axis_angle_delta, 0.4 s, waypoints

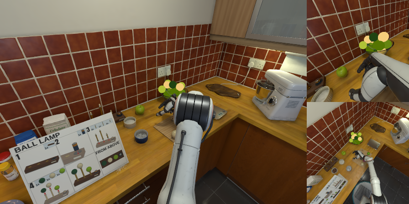R 607 -503 1030, 62 46 -64, 60 -80 0, 42, tips 22 22 177, 21 110 178, 9 62 106, -14 57 94, -30 55 85. Base. Head -42 32. Camera 8 94 1631, 63 -57 -53, -67 -74 0

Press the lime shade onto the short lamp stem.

position: -10.2 -10.1 0.8; rotation: 0.33 -0.24 -0.91 2.1; gripper: 4.3; thumb: 0.0 0.0 0.0; index: 0.0 -0.1 0.0; middle: 0.0 0.0 0.0; ring: 0.0 0.0 -0.1; little: 0.0 0.1 0.0
base: 0.0 0.0 0.0
